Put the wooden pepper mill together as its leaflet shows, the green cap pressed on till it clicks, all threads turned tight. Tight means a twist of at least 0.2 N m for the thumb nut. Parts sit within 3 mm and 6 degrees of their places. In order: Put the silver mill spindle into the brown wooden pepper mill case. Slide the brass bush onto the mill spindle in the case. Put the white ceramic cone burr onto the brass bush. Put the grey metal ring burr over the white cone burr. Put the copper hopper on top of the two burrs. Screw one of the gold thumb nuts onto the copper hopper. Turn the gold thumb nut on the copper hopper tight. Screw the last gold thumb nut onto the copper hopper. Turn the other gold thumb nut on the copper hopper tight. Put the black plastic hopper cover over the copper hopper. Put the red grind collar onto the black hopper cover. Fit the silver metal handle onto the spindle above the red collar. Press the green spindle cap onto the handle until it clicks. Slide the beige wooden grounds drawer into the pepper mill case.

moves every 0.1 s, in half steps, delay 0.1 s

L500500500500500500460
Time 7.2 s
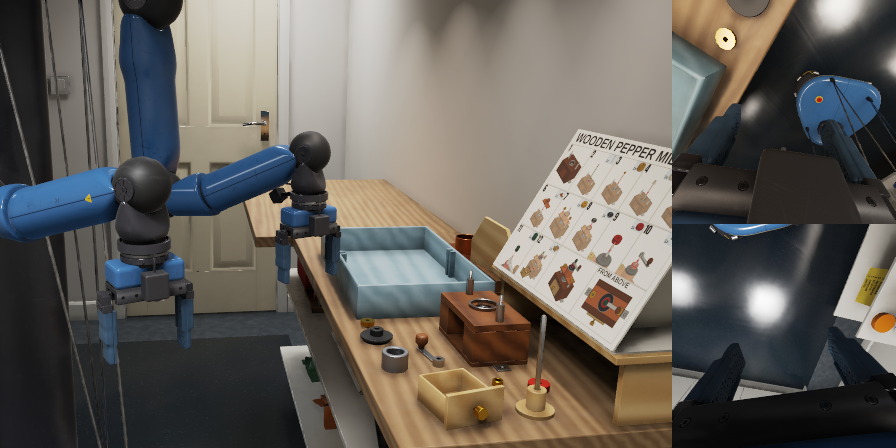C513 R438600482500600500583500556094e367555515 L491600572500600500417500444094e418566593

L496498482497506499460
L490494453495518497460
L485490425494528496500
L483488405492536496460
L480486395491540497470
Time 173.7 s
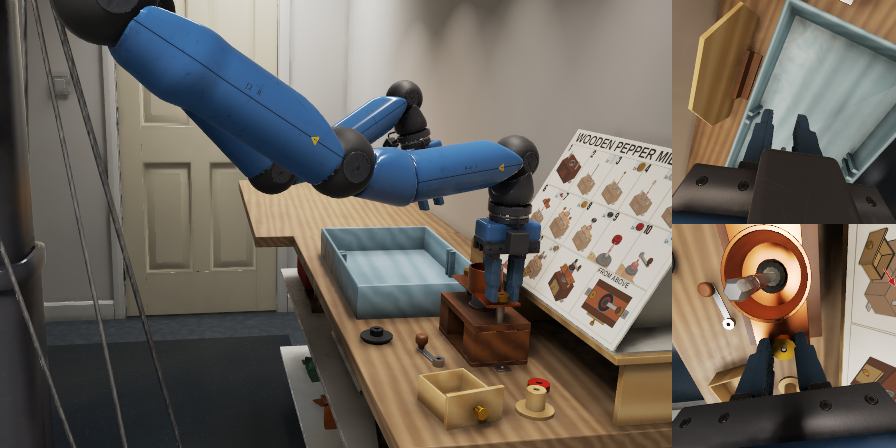C513 R572595533499600500599501513026e503534494 L554575622529596497412526461026e472552591

R500498500500550500508
hold
hold
hold
hold
hold
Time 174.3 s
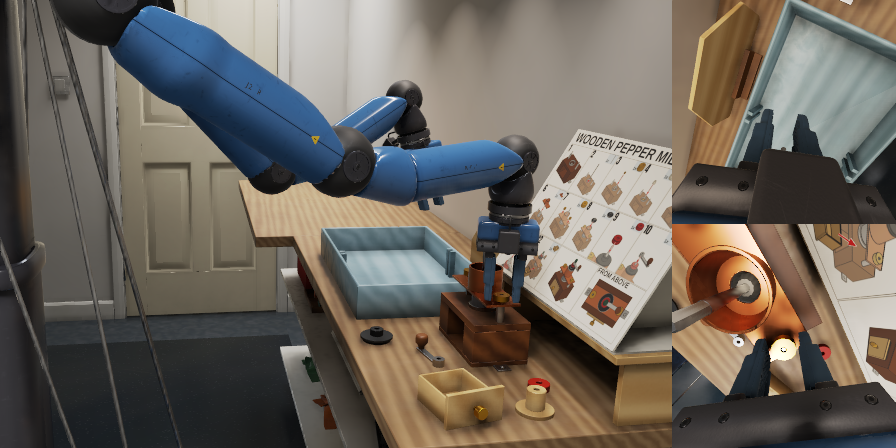C513 R572595533499600500599501483034e503533494 L554575623529596497412526461026e472552591

hold
R498478501
R497458499500500500514
R493454498500498500500
R484462497498494501500
R470476493497480499500
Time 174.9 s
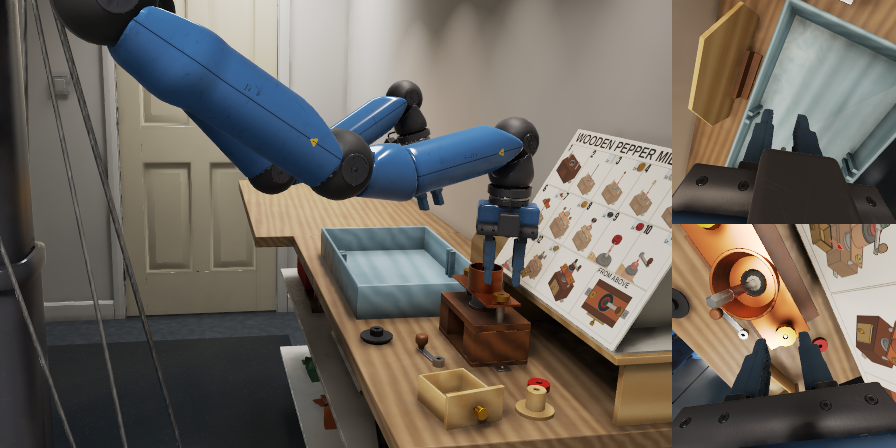C513 R571587533499600500599501484034e502534494 L554575623529596497412526461026e472552591

R455490492497468499500
R442504496496464501500
R437512502494462502500
R453516505494454500500
R470516510496446499500
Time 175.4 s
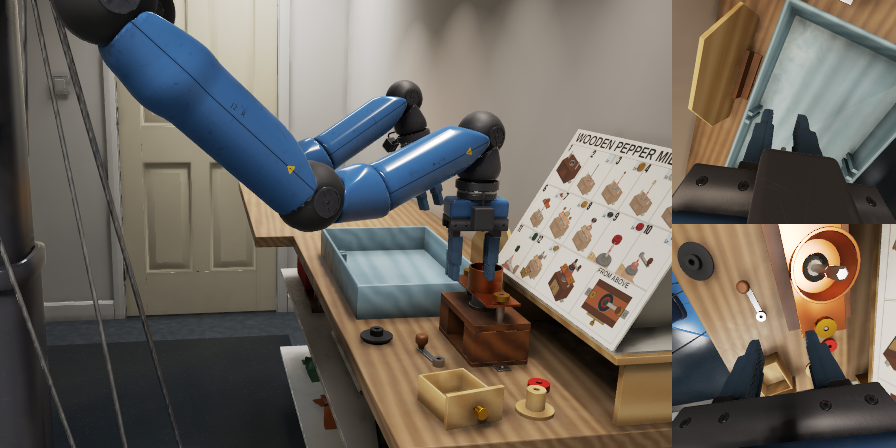C513 R557587532500600496599500516048e493545492 L554575623529596497412526461026e472552591

R470524518495442497500
R461532523495440497500
R456536527495438497500
R456534527494438496500
R455536528496440495500
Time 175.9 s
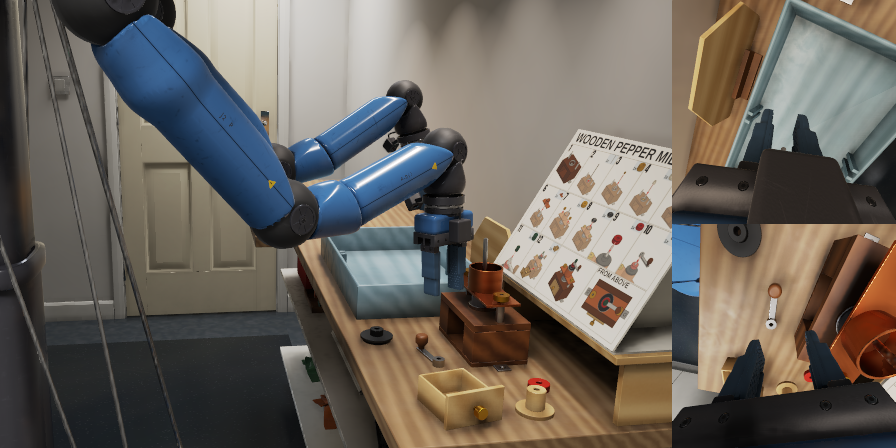C513 R547595538506600493574500567048e484552493 L554576623529596497412526461026e472552591

R455536528496440495500
R456536527496440495500
R457534529498438494500
R457534529500438494500
R457536529500440494500
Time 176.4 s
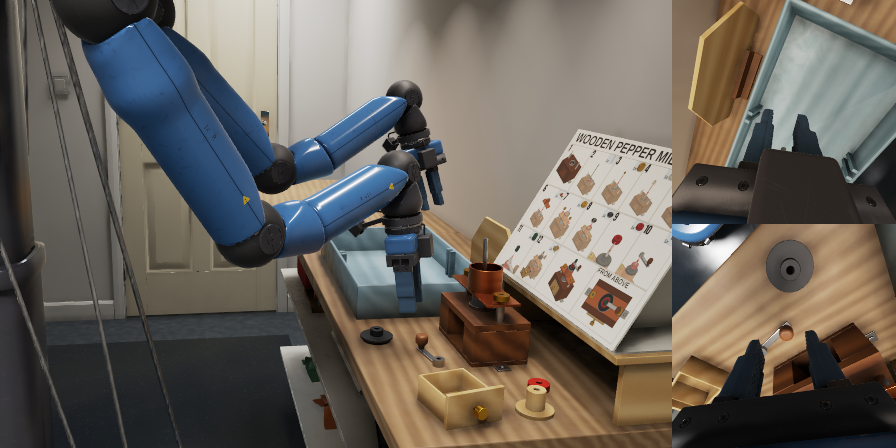C513 R535605546515599496523500597048e472559492 L554576623529596497412526461026e472552591

R457534529500442494500
R459532529501444496500
R464528525501452496500
R473522520501462496500
R485512511501478497500
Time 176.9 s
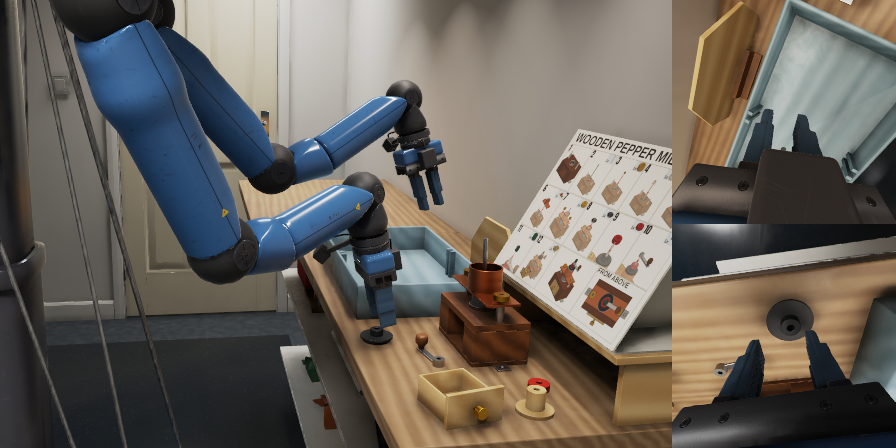C513 R524614554520598505473501596048e463564489 L554575623529596497412526461026e472552591

hold
hold
hold
R501508502501502502492
R501518504
R501522502
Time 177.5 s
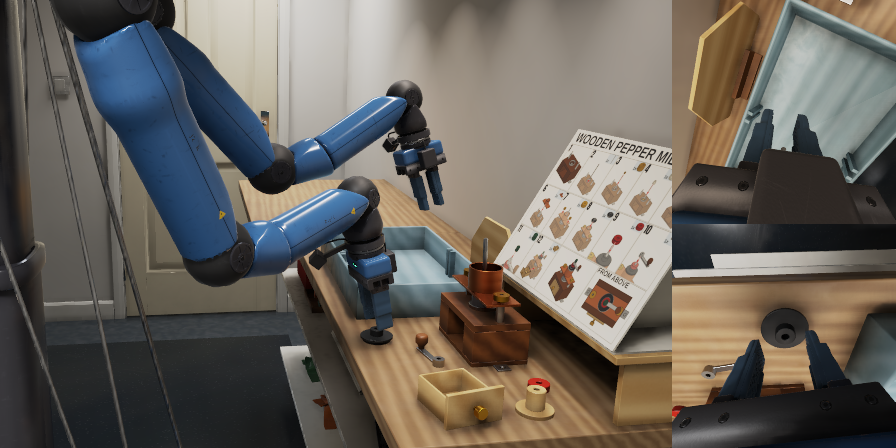C513 R523615555520598507467500594048e462564489 L554575623529596497412526461026e472552591

R501520502
R500512500
hold
hold
R500498500500500500460
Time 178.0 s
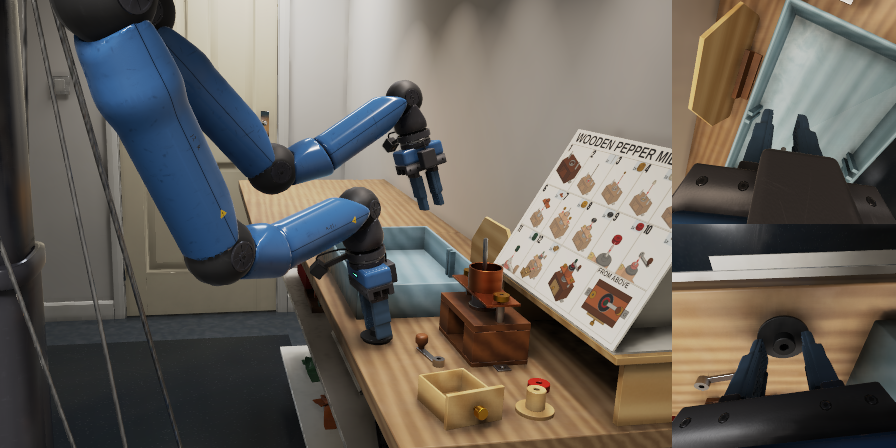C513 R524620555519598507467500595040e462564489 L554575623529596497412526461026e472552591

hold
hold
hold
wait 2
R502478499
R506456500
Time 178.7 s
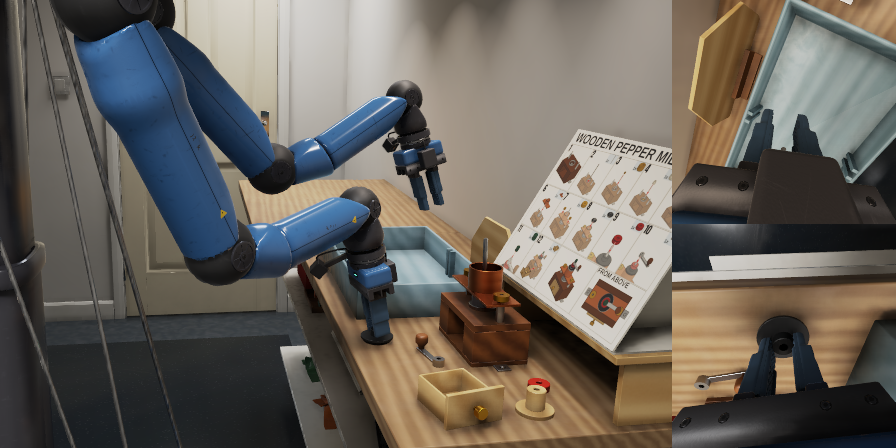C513 R524620555519598507467500594023e462564489 L554575623529596497412526461026e472552591

R520442502
R535432503500498500500
R549422502
R560418503500498500500
R565416504500498500500
